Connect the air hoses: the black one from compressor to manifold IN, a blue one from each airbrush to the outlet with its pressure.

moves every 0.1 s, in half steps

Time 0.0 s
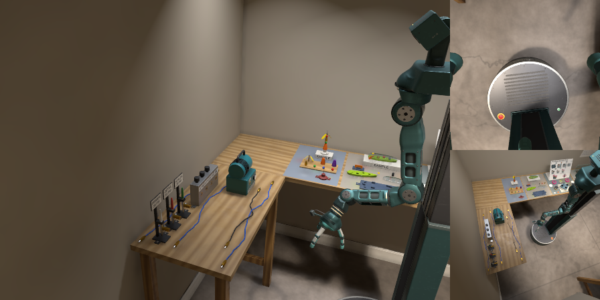C525 R624785604487599510582505557148t500416653i573542653m427542653e696700576

hold
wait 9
R501498504499498498500t500506500i495497500m505497500
R501494510501498497500t500512500i490494500m510494500
R501492515501496496500t500511500i490494500m510494500
R503490516500496494500t500508500i491495500m509495500
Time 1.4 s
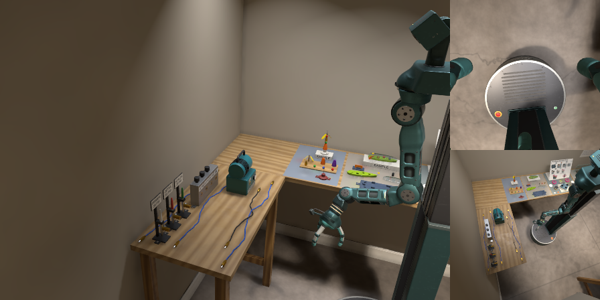C525 R625783606490599510580503559127t500428653i562536653m438536653e695700576

R504490518502496493500t500506500i491495500m509495500
R505490515502496495500t500505500i491495500m509495500
R506490517502496495500t500506500i491495500m509495500
R505488520502494493500t500507500i491495500m509495500
R506484523502494493500t500508500i490494500m510494500
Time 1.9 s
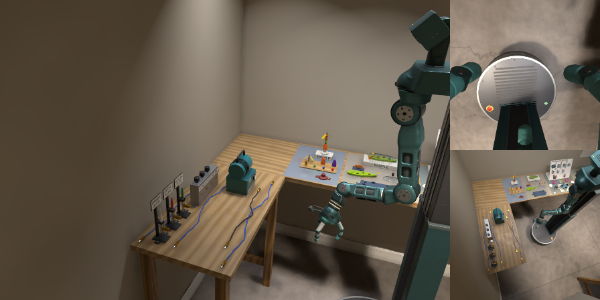C525 R626780611495599511578497563099t500438653i548528653m451528653e692701577

R509484525502494493500t500508500i490494500m510494500
R509484525504494492500t500508500i490494498m510494498
R509482526506494492500t500508500i490494492m510494492
R509482526506494492500t500508500i490494488m510494488
R509482525504494494500t500510498i490494487m510494487
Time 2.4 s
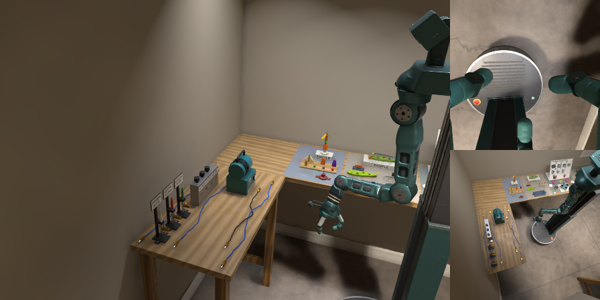C525 R629776618501599515574490567064t500451653i531518643m469518643e689701578

R510482524504494494500t500512491i491495491m510495491
R510482524506494494500t500512488i491495496m509495496
R510480524506494494500t500512487
R510480524506494494500t500511492
R511482526506494494500t500508496m502499500
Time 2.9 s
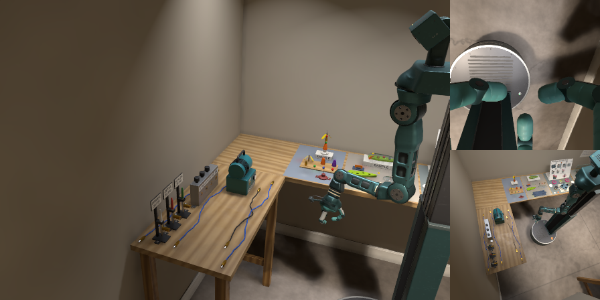C525 R632771624505598520569482570035t500471637i521512637m479512637e687702579

R510482524506494494500t500506499i499499500
R510482524508494493500t500502500m501500499
R510482524508494493500t500500499i491495494m509495494
R510480524507494495500t500502500i500500499m501500500
R512480521507494495500i502501501
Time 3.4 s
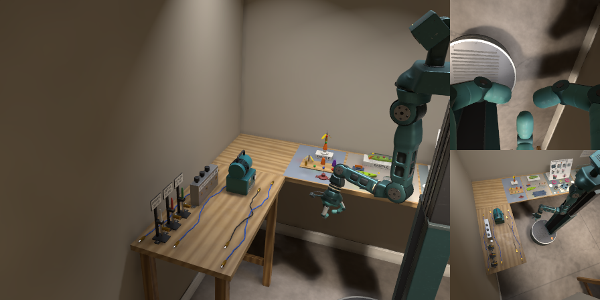C525 R635765631508596527564474573026t500475636i517510634m483510635e686702580

R512482523509494495500
R510482524509494495500m498501501
R512480523507494495500
R510480524507496495500
R512482523509496495500
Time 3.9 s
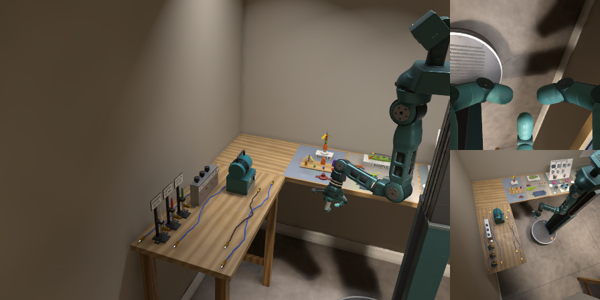C525 R638760638511593534559466574030t500477637i520512636m480511637e685702580

R512480523511494494500
R514480521509494495500
R512480521509494495500
R512482521511494494500
R514482521511494496500
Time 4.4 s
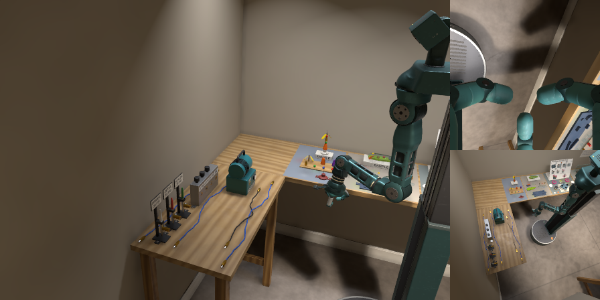C525 R641755644513589543553457573030t500477637i520512636m480511637e684702580

R514480521511494496500
R514480521511494496500
R514482521512494498500
R513482519512496498500
R512486515510496499500
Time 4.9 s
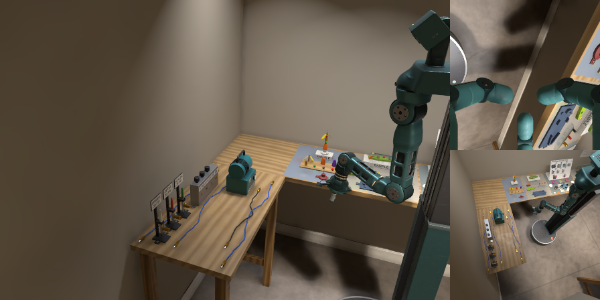C525 R645750649512584553548448571030t500477637i520512636m480511637e685702579

R508490510506496498500
hold
R501498502502500499500
hold
hold
R500502500
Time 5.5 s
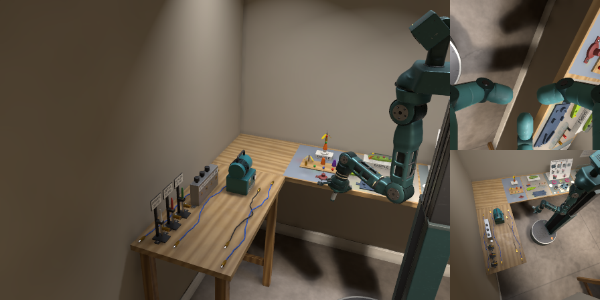C525 R646749650512583555547446570030t500477637i520512636m480511637e685702578

R500510500e500510500
R500524500e500526500
R500536500e500538500
R500534500e500536500
R500522500e500524500
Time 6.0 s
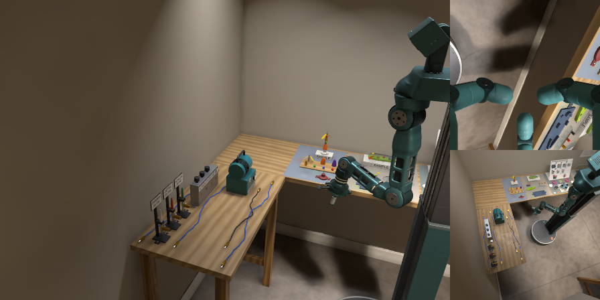C525 R646755650512583555547446570030t500477637i520512636m480511637e685708578

hold
hold
hold
hold
hold
B505500502
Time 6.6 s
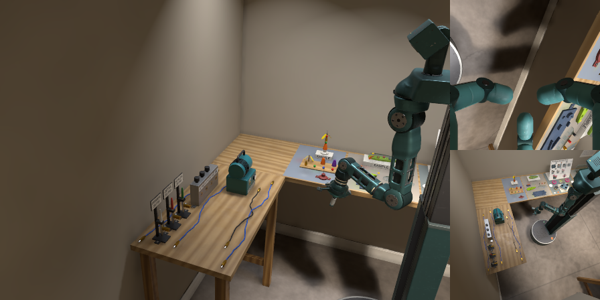C525 R646756650512583555547446570030t500477637i520512636m480511637e685709578

B514500507
B524500512
B533501517
B542501521
R494500500 B550501524
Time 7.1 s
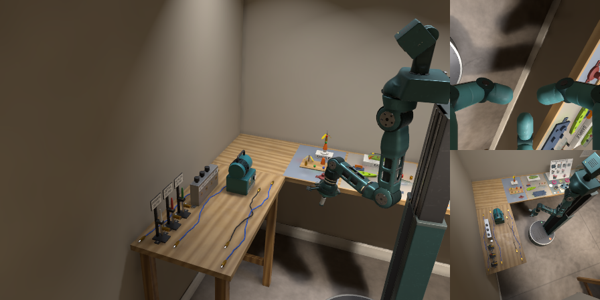C525 R629756652509583555543447573030t500477637i520512636m480511637e672709582

B557501527
B561502531
B566502533
B568502533
B569502533
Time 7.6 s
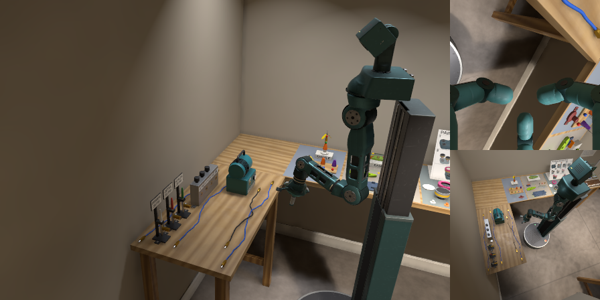C525 R589756652503583556535446577030t500477637i520512636m480511637e640709588

B569502534
B568502533
B564502531
B559502529
B553502525
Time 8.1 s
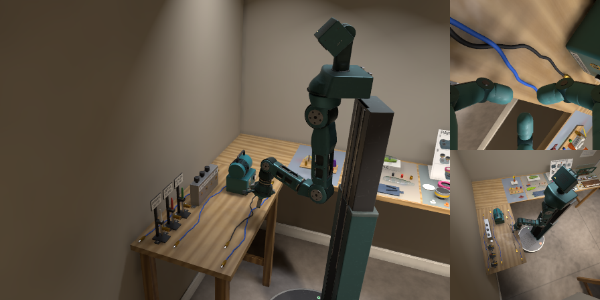C525 R547756648496583556525446581030t500477637i520512636m480511637e605709590

B547501522
B539501517
B530501514
B520501510
B510500504
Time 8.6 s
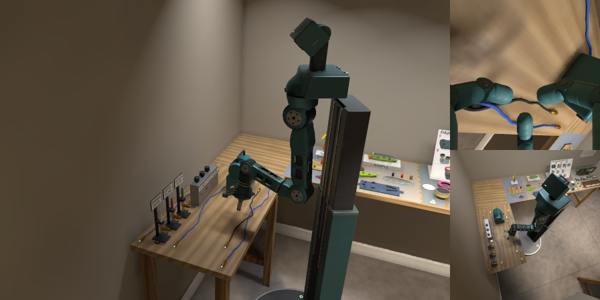C525 R524756643493583556520446582030t500477637i520512636m480511637e586709589

hold
hold
hold
hold
hold
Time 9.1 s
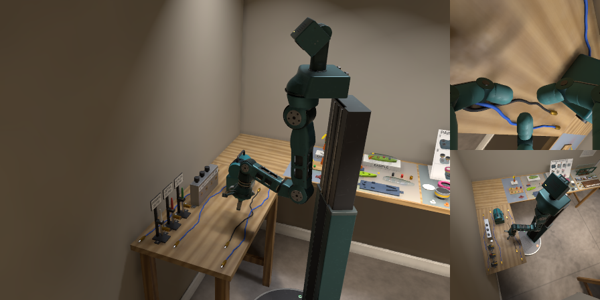C525 R524756643492583556520446582030t500477637i520512636m480511637e586709589

R494498513499504498500 B500500500
R493496528499508496500
R488492551496512495500
R482492570494518494500
R476492589492522490500
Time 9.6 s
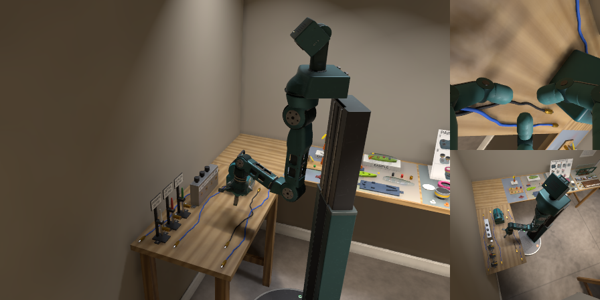C525 R522755653500584554525448581030t500477637i520512636m480511637e576710596

R473496598489524487500
R477508599487522487500
R485522590487518487500
R496536563491510493500
R502544537497504497500
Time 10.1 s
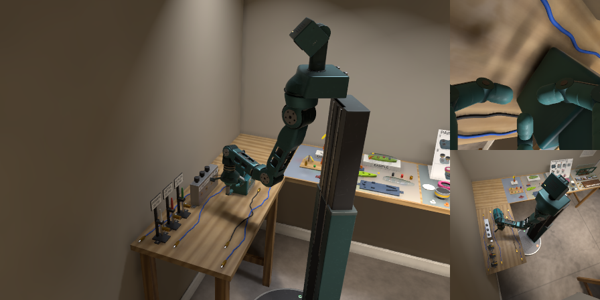C525 R517759676518588543534453581030t500477637i520512636m480511637e557705617

R505542515
R504532505
R503518501
hold
hold
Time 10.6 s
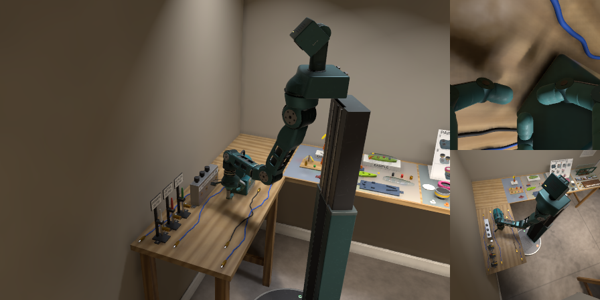C525 R518766679519588543534453581030t500477637i520512636m480511637e557704619

hold
R505500507
R508500516
R510500524
R512500528
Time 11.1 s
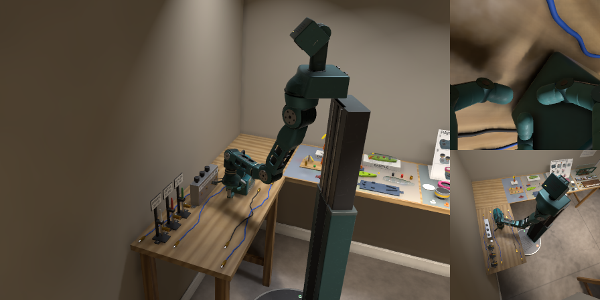C525 R519766682518588543534453581029t500477637i520512636m481511636e556703620

R512500530
R516500541
R521500554m498501501
R526500563
R528500569
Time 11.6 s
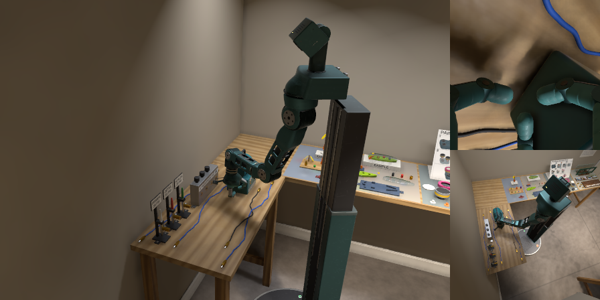C525 R521766686519588544533452581029t500477637i520511636m481511636e556702623

R522498556i500500501m498501502
R519498548m498501502
R518500545
R518500545498500501500
R519500548i501501502m498501501
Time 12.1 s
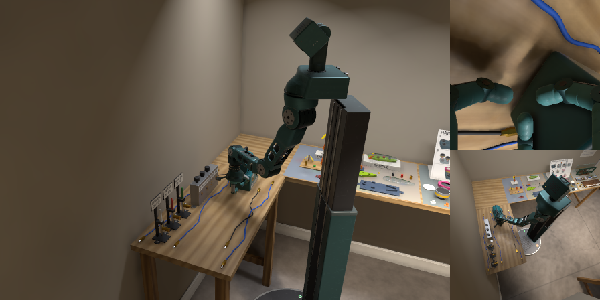C525 R525766693518588544533453581029t500477637i519511636m480511637e556700629

R521500554
R522500556
R520500552
R520500550i502501502
R518500547
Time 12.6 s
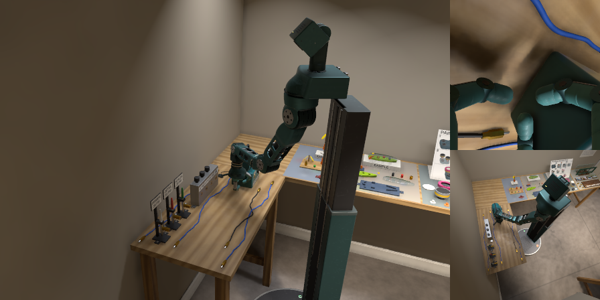C525 R528766701518588544533453582029t500477637i519511636m480512637e555697634

R518500545
R515500537
R512500530
Ri503502502
hold
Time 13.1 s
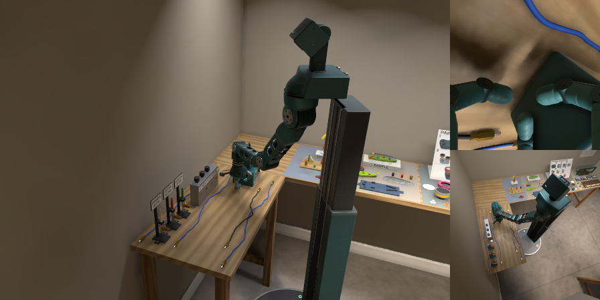C525 R529766705518588544533453582029t500477637i519511636m480512637e555696637

hold
hold
hold
hold
Ri503502502
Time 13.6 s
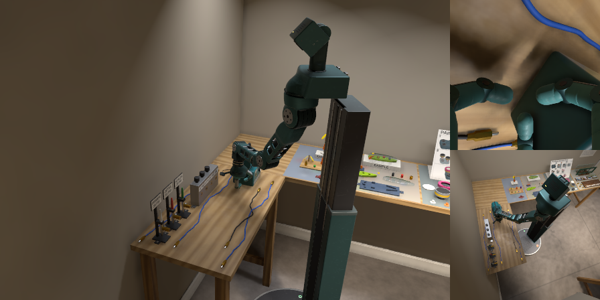C525 R530766706518588544533453582029t500477637i519511637m480511637e555695638

hold
hold
hold
Ri503502501
hold
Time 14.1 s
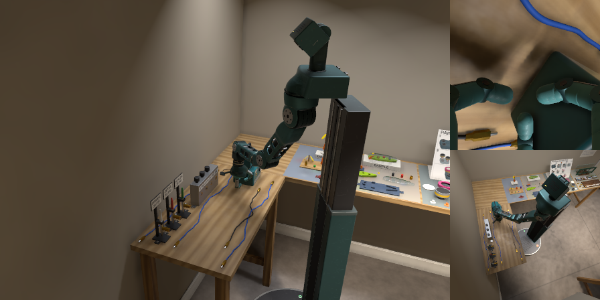C525 R530766706518588543534453582030t500477637i520511637m480511637e555695638

hold
hold
hold
R501500502i502501500m498501500
R497502491i502501500
R490498478
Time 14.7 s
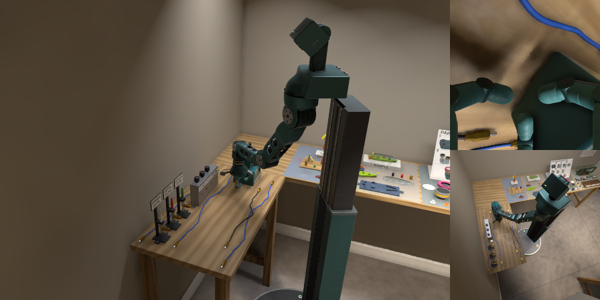C525 R530766706518588543534453582032t500477637i522513637m479512637e555695638

R487476469i499500500m501500500
R484448465503498501500i498499499
R478438455509488501500
R472442442517474500500
R463460430523458498500
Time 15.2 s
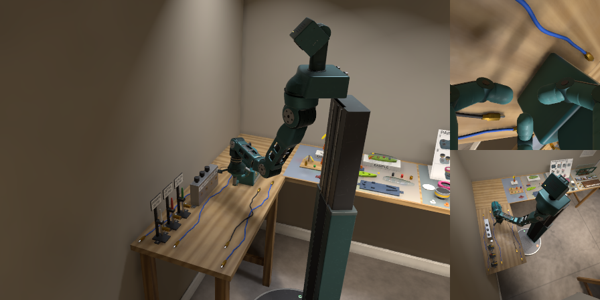C525 R524754695513586550526448581031t500477637i521512636m480512637e557702625

R457482424526446495500
R455496420523440494500
R458500421518438492500
R459504423516436490500
R459506425513436489500
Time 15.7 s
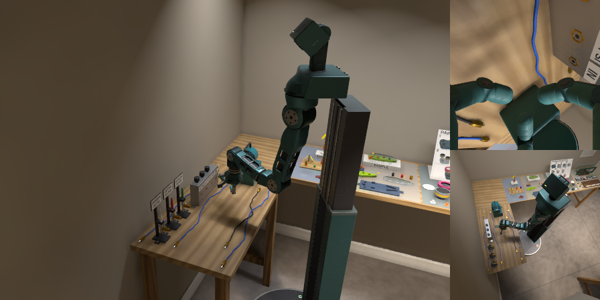C525 R512752675485574565480433571031t500477637i520512636m480512637e565708606

R459506425511438488500
R459506425508438487500
R457506426507436485500
R459508425509436484500
R459508425509438484500
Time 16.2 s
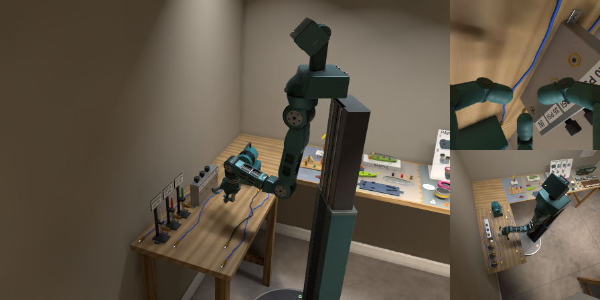C525 R500753654458572555437433540031t500477637i520512636m480512637e571710599

R460506427507438485500
R458506428507438485500
R458508428507438485500
R458508428509438482500
R459506430509438482500
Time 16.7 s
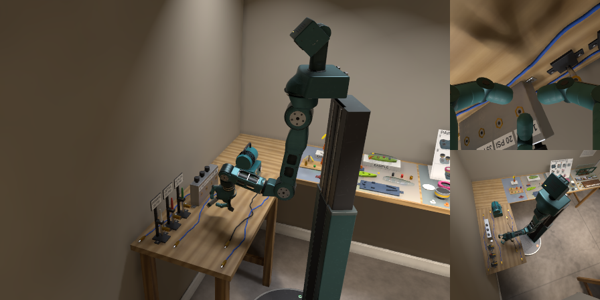C525 R489755634444577532418444491031t500477637i520512636m480512637e570710597

R458506428509438484500
R458506428509438484500
R458506428509438482500
R456506428509438482500
R456506428511438482500
